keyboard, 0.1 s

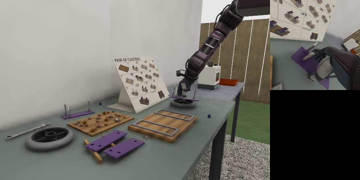R 247 234 944, -6 100 0, -9 0 100, 45, tips 12 10 105, 20 68 105, 5 68 105, -9 35 47, -18 35 43. Base. Camera 307, 0 21 98, 100 -1 0

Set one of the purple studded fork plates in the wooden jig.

> x15 B 3 28 0.0
